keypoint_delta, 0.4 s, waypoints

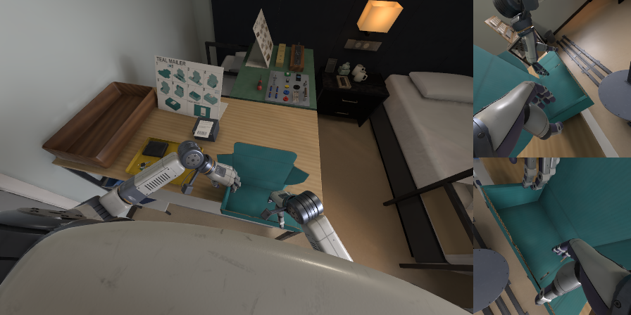R 157 656 162, 5 96 -28, -22 28 93, 96, tips 15 -9 124, 21 103 125, 4 104 126, -12 105 122, -28 103 103. L -47 611 248, -3 100 4, -98 -3 19, 48, tips 15 -17 124, 21 -78 126, 4 -84 127, -13 -77 122, -27 -79 110. Base. Head 11 57. Camera 1601, 0 84 54, 100 0 0

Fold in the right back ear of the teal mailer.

R600485490508523542454487503t500512502i500495501m500498500r500496500l500497502 L556495498482497498502503490t500509500i500493500m501498498r500491500l500494500 B500500500
